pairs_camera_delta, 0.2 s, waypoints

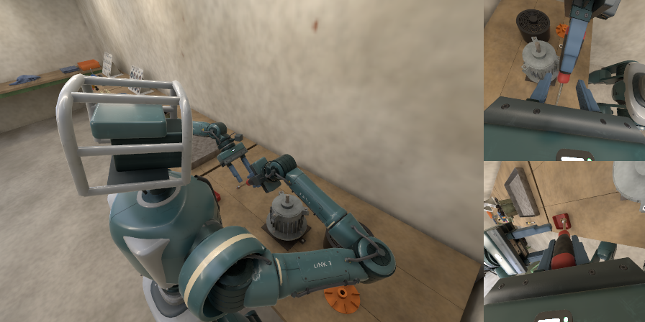R 43 74 826, -38 27 89, 53 85 -4, 29. L 13 57 855, 53 85 -2, -76 46 -46, 48. Base. Camera 869, -10 -79 -61

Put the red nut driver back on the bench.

R: position x=+0 y=-1 z=-1 rotation rx=+0.0 ry=+0.0 rz=+0.1 grip=-29 | L: position x=+12 y=+18 z=-1 rotation rx=+0.0 ry=+0.0 rz=-0.1 | base forward=+0 left=+0 turn_left=+0.0
